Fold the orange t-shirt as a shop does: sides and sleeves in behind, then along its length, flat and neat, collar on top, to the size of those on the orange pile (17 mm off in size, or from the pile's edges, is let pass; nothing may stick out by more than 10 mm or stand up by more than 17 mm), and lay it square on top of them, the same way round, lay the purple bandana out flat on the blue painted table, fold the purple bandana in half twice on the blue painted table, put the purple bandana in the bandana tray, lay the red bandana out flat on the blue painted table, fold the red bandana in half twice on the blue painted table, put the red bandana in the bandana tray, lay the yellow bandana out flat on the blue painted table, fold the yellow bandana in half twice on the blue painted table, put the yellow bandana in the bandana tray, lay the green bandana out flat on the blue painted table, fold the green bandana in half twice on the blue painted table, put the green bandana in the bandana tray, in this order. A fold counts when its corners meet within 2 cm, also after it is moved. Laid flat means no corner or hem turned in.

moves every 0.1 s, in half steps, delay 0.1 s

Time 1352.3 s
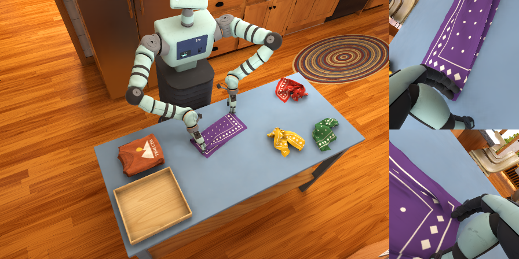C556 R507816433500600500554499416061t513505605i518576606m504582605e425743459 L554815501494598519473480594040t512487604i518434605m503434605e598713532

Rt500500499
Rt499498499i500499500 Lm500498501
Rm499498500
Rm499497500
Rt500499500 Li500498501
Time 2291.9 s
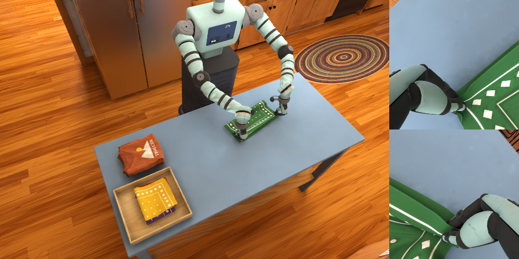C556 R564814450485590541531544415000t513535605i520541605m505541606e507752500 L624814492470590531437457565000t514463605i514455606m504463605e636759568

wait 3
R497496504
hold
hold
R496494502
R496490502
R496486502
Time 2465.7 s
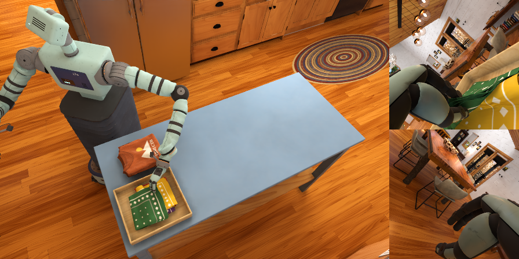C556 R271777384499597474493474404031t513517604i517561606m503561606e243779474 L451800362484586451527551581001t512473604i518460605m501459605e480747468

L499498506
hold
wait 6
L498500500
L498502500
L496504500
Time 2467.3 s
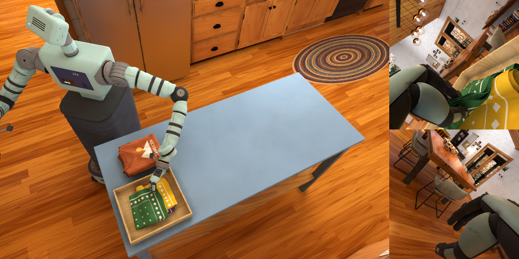C556 R271777384499597474493474404031t513517604i517561606m503561606e243779474 L450803362484586451527551582001t512473604i518460605m501459605e479749467

L494498499
L492496497
L492496497
L492498497
L489498495
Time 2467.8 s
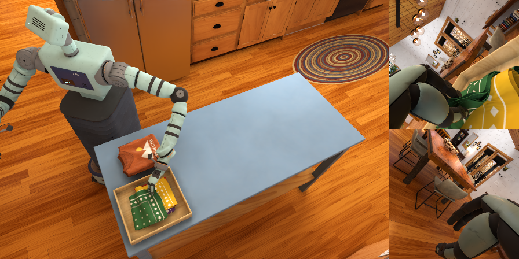C556 R271777384499597474493474404031t513517604i517561606m503561606e243779474 L448804360484586451527551582001t512473604i518460605m501459605e479748465

L489498495
L490496497
L490496497
L492496497
L492496497e497504494
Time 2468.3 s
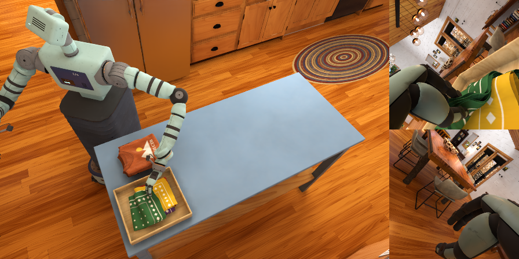C556 R271777384499597474493474404031t513517604i517561606m503561606e243779474 L446804359484586451527551582001t512473604i518460605m501459605e479746462

L492496499e497504494
L494496499
L496496499
L496496500
hold
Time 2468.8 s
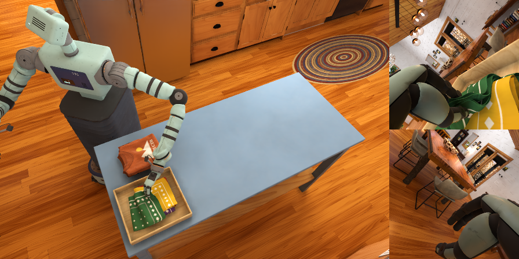C556 R271777384499597474493474404031t513517604i517561606m503561606e243779474 L444804358484586451527551582001t512473604i518460605m501459605e478746460

hold
hold
L498494500
L496490497498500500500
L495486493
L493482491496500502500
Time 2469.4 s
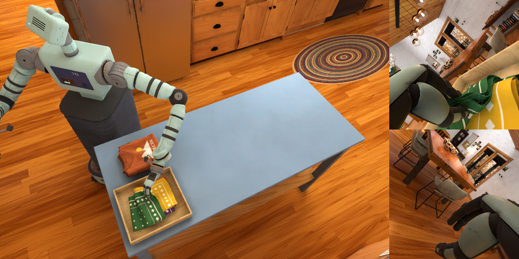C556 R271777384499597474493474404031t513517604i517561606m503561606e243779474 L444803357484586451527552581001t512473604i518460605m501459605e478746459

L493480489494500503500
L492478487
L495478489496502500500
L497480490496502500500
L497482492496500500500
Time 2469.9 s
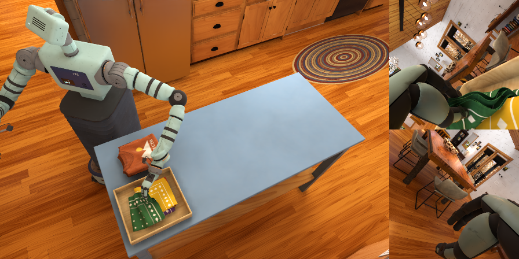C556 R271777384499597474493474404031t513517604i517561606m503561606e243779474 L442799353483584448526555579001t512473604i518460605m501459605e477745458

L497482492496500502500
L497482494496500502500
L499480494494500501500
L499480494
L498482496496500500500
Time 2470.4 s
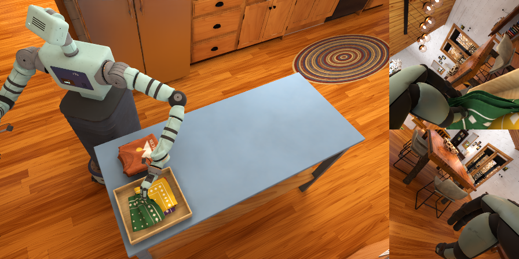C556 R271777384499597474493474404031t513517604i517561606m503561606e243779474 L442795350482581445526558577001t512473604i518460605m501459605e477746457

L498484496
L500486496498500502500
L500488498
L498492500498500500500
hold
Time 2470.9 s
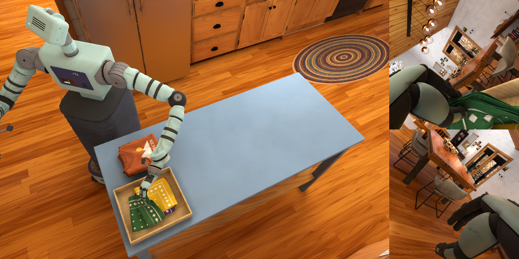C556 R271777384499597474493474404031t513517604i517561606m503561606e243779474 L442791349481580443525560576001t512473604i518460605m501459605e477746457

hold
hold
L501496506
L505496507
L507496511502500500500
L510498515
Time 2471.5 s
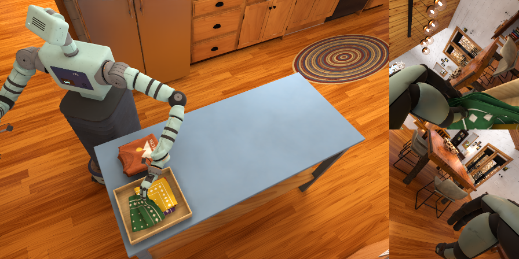C556 R271777384499597474493474404031t513517604i517561606m503561606e243779474 L442791349481580443525560576001t512473604i518460605m501459605e477747458

L510498519502498498500
L512498519502498498500
L512498519504500500500
L510498517504500500500
L508500517
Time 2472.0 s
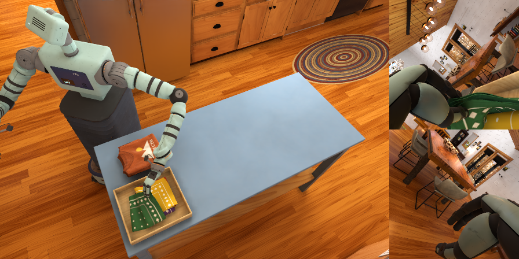C556 R271777384499597474493474404031t513517604i517561606m503561606e243779474 L445792353482581445525558577001t512473604i518460605m501459605e479745461

L508502515502500498500
L508504515504500498500
L508504515506500497500
L506508515506500499500
L506508515504500500500
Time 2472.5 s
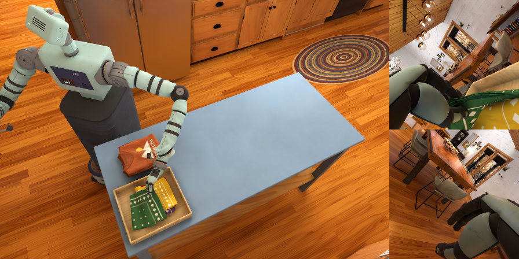C556 R271777384499597474493474404031t513517604i517561606m503561606e243779474 L448793357483584448526555579001t512473604i518460605m501459605e480743464

L506508515504500498500
L504510514504500498500
L503512512504500500500
L503512510504500500500
L503512510504500498500
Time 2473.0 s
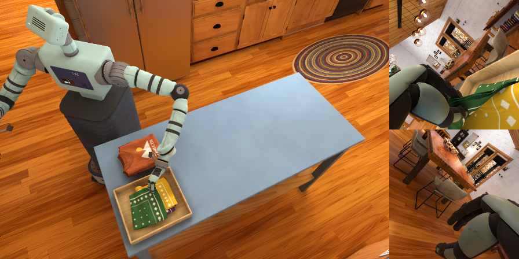C556 R271777384499597474493474404031t513517604i517561606m503561606e243779474 L450797360484586451527551582001t512473604i518460605m501459605e480743465

L503514510506500497500
L501514508
L501512508502500500500
L501508506502500500500
L500504504
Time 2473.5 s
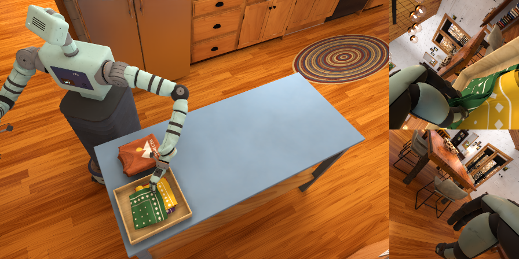C556 R271777384499597474493474404031t513517604i517561606m503561606e243779474 L451802362485588454527548583001t512473604i518460605m501459605e480744465

L499500504502500498500
hold
L498494502500500500500
hold
hold
